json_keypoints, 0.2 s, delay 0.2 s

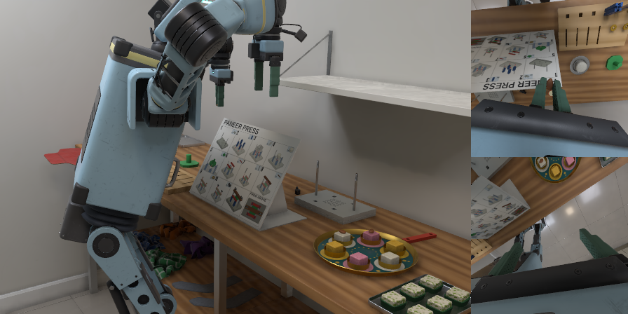R 290 -319 442, 0 0 -100, 0 -100 0, 110. L 297 206 327, 0 1 -100, -3 100 1, 14. Base. Camera -126 -1546 603, 26 93 -25, 96 -26 2
{"right": {"points": [289.9, -318.6, 561.8, 290.2, -253.6, 441.8, 290.2, -383.6, 441.8]}, "left": {"points": [296.5, 204.7, 446.8, 296.4, 222.6, 326.9, 297.5, 189.0, 326.6]}, "base": [0.0, 0.0, 0.000]}

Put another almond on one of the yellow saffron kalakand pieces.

{"right": {"points": [289.4, -320.3, 561.5, 289.7, -255.2, 441.6, 289.7, -385.2, 441.4]}, "left": {"points": [296.0, 203.1, 447.1, 296.0, 220.5, 327.2, 297.1, 188.2, 326.9]}, "base": [-3.8, -28.1, -0.001]}
